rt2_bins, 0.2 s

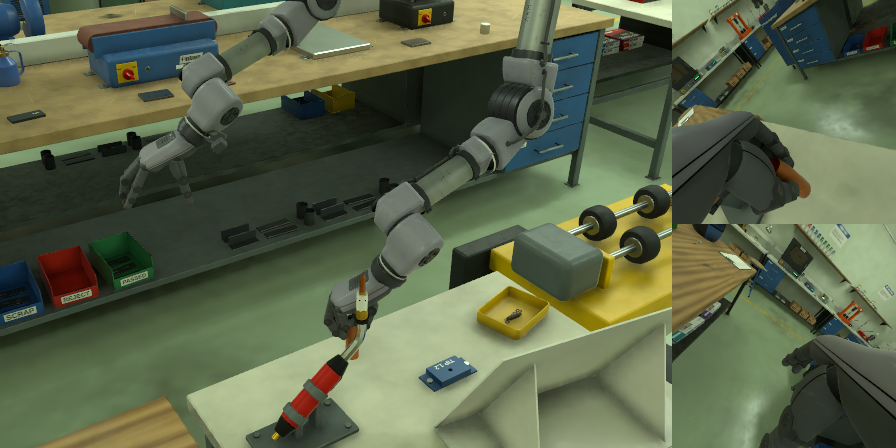R 705 -47 1014, 13 -7 -99, 98 -15 14, 96, tips 15 -12 123, 26 105 124, 5 106 125, -16 106 122, -40 102 103. L 470 304 856, 0 0 -100, -87 50 0, 15, tips 15 -30 124, 22 -60 125, 5 -60 125, -12 -42 57, -28 -39 52. Camera 1009 1249 1685, -41 -77 -49, -88 47 0

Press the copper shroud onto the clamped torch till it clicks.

0 128 128 128 128 128 128 0 128 128 128 128 128 128 128 128 128 128 128 128 128 128 128 128 129 157 128 129 130 253 128 128 128 128 128 128 128 128 128 128 128 128 128 128 128
